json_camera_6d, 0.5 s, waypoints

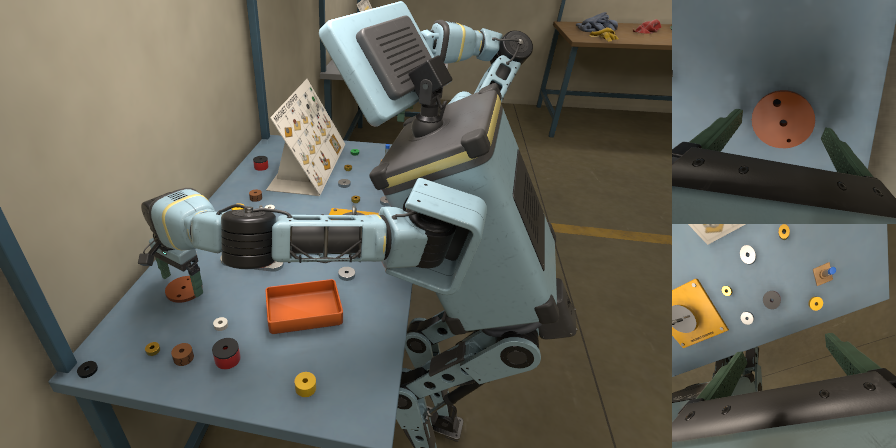R 220 -356 1438, 1 83 56, 35 -52 77, 110. L -383 144 1132, 1 83 56, -83 -31 47, 110. Base. Camera 774, -1 -83 -56
{"right": {"position": [0.220, -0.356, 1.438], "rotation": [-0.935, -0.190, 0.299, 0.354, -0.523, 0.775], "gripper": 0.110}, "left": {"position": [-0.383, 0.144, 1.132], "rotation": [-0.561, 0.468, -0.683, -0.827, -0.308, 0.470], "gripper": 0.110}, "base": [0.000, 0.000, 0.000]}

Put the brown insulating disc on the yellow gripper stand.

{"right": {"position": [0.220, -0.356, 1.438], "rotation": [-0.935, -0.190, 0.299, 0.354, -0.523, 0.775], "gripper": 0.110}, "left": {"position": [-0.383, 0.155, 1.141], "rotation": [-0.568, 0.465, -0.679, -0.823, -0.313, 0.475], "gripper": 0.078}, "base": [0.000, 0.000, 0.000]}
